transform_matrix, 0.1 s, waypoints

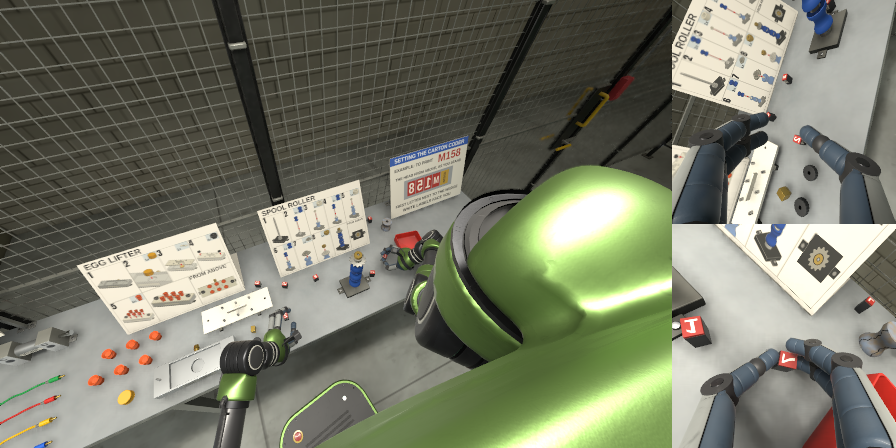R 440 -526 31, 72 20 -67, 55 -75 36, 11, tips 0 -14 145, 12 11 145, -12 17 147. L 391 -63 151, 60 -55 -58, -73 -8 -68, 34, tips 0 26 145, 12 -25 146, -12 -25 146. Base. Head -34 52. Camera 95 -44 965, 51 -34 -79, -56 -83 0
right matrix: 0.430 0.549 0.717 0.440 0.627 -0.753 0.200 -0.526 0.650 0.363 -0.667 0.031; gripper: 0.011; thumb: 0.000 -0.014 0.145; index: 0.012 0.011 0.145; middle: -0.012 0.017 0.147
left matrix: -0.328 -0.728 0.602 0.391 -0.829 -0.084 -0.553 -0.063 0.453 -0.681 -0.576 0.151; gripper: 0.034; thumb: 0.000 0.026 0.145; index: 0.012 -0.025 0.146; middle: -0.012 -0.025 0.146
base: 0.000 0.000 0.000
head: -0.592 0.903

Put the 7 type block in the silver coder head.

right matrix: 0.436 0.539 0.721 0.440 0.622 -0.759 0.191 -0.527 0.650 0.365 -0.666 0.040; gripper: 0.000; thumb: 0.000 -0.010 0.144; index: 0.012 0.010 0.145; middle: -0.012 0.010 0.145
left matrix: -0.328 -0.728 0.603 0.391 -0.829 -0.084 -0.553 -0.064 0.453 -0.681 -0.576 0.150; index: 0.012 -0.025 0.147; middle: -0.012 -0.025 0.147
base: 0.000 0.000 -0.001
